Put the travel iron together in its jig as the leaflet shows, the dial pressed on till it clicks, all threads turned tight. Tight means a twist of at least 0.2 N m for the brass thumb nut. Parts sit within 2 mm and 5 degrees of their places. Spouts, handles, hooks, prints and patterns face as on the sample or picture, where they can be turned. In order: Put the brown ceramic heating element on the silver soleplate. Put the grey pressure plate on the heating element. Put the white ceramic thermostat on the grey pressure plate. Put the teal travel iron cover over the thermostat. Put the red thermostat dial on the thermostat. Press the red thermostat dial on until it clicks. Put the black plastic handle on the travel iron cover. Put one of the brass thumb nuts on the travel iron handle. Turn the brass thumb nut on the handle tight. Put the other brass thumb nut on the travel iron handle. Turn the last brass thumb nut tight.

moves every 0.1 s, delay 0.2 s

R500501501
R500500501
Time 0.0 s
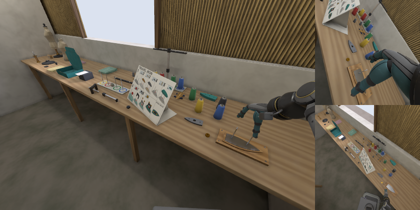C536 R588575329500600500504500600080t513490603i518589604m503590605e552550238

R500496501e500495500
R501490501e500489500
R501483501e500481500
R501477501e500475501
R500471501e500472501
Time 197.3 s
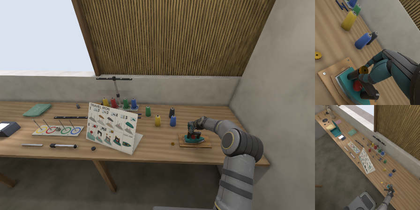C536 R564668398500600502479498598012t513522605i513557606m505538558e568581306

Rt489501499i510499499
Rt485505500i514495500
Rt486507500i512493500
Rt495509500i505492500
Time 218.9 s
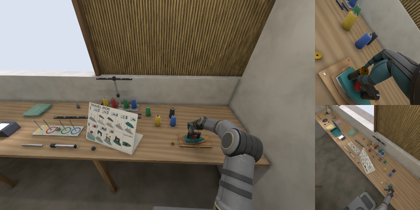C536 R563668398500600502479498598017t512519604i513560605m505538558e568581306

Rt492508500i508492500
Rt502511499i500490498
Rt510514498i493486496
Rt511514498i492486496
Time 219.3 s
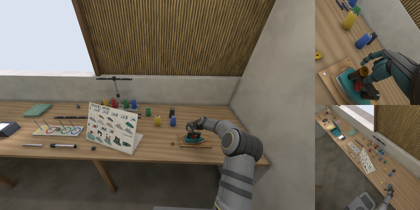C536 R563668398500600502479498598007t497525605i527553605m505538558e568581306

Rt512509499i493489497
Rt512509499
Rt513509498i494490495
Rt513511497i494489495
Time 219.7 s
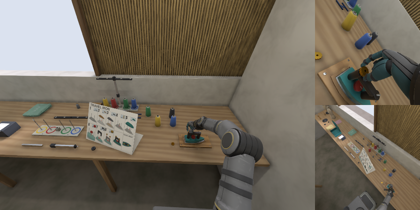C536 R563668398500600502479498598004t501528605i524551606m505538558e568581306

Rt513512496
Rt513513495i495487495
Rt511515495i495486495
Rt510515495
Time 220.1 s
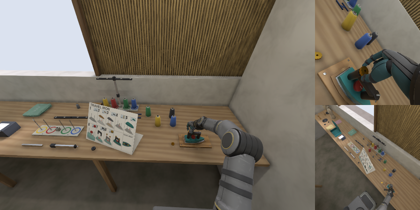C536 R563668398500600502479498598009t506524605i519554606m505538558e568581306

Rt509516495
Rt504499499i499502499
Rt502496500i500505500
Rt499496500
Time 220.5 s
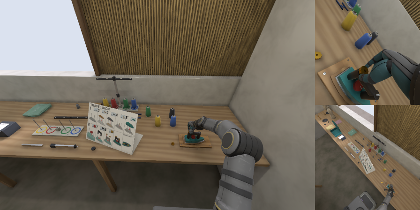C536 R564668398500600502479498598011t513523605i512555606m505538558e568581306

Rt494498500i505502500
Rt488502500i511498500
Rt485506500i514494500
Rt489508500i511493500
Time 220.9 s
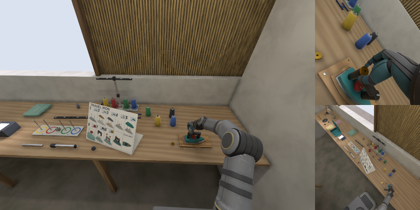C536 R563668398500600502479498598017t510519605i515560605m505538558e568581306

Rt497510500i503491499
Rt507513499i496488497
Rt512515497i492485495
Rt513509499i493489497
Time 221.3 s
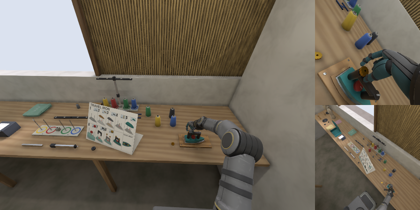C536 R563668398500600502479498598005t498527605i527551605m505538558e568581306

Rt512508498i493490496
Rt512509498
Rt512510497i494489495
Rt512512496i494489495
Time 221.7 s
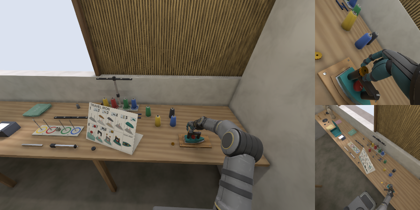C536 R563668399500600502479498598005t502527605i523551606m505538558e568581306

Rt512513496i494488495
Rt512514495i495487495
Rt511515495i496486495
hold
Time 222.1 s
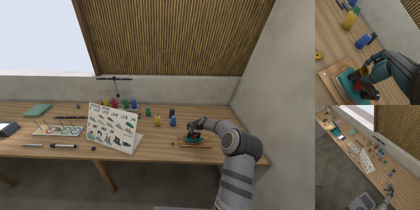C536 R563668398500600502479498598009t507524605i518554605m505538558e568581306

Rt504500500i497501500
Rt502497499i498504500
Rt501496500i499505500
Rt497497499i503503499
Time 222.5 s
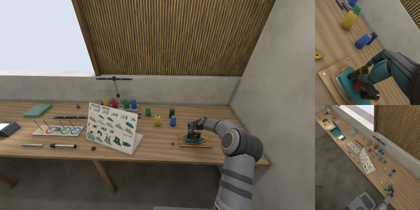C536 R563668398500600502479498598013t513522605i513556606m505538558e568581306

Rt490500500i509500500
Rt485505500i514496500
Rt486508500i513493500
Rt494509500i507492500
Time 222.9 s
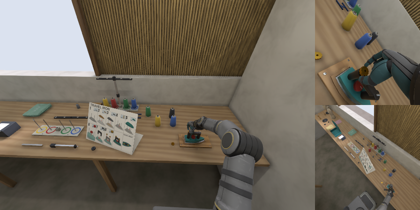C536 R563668398500600502479498598017t508519604i518559605m505538558e568581306

Rt503512499i498489498
Rt511514498i493486496
Rt513510499i493488496
hold
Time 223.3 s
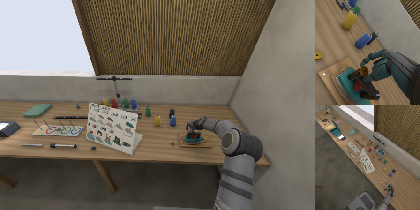C536 R563668398500600502479498598003t499529605i526550605m505538558e568581306

R500501500t512508499i493490496
Rt512509497
Rt512510496i493489495
Rt513512496i494488495
